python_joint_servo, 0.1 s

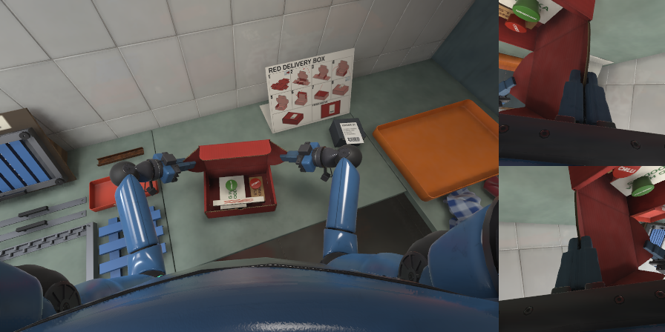R joints 18 1 102 53 -86 -72, 518 -167 184, 42 70 -58, -85 52 1, 2. L joints 18 0 103 51 -85 -70, 517 173 182, 45 -67 -59, 83 55 0, 7. Torso joints 780. Base. Head -5 61. Camera 99 -5 888, 48 -4 -87, -8 -100 0
right.servo_j([0.307, 0.009, 1.779, 0.923, -1.508, -1.252])
right.gripper.move(0.002)
left.servo_j([0.310, -0.007, 1.799, 0.896, -1.485, -1.230])
left.gripper.move(0.007)
torso.move(0.780)
base.move(0.000, 0.000, 0.000)
head.move(-0.079, 1.061)

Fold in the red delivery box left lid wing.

right.servo_j([0.176, -0.143, 1.978, 0.676, -1.284, -0.920])
right.gripper.move(0.001)
left.servo_j([0.171, -0.167, 1.994, 0.636, -1.230, -0.864])
left.gripper.move(0.000)
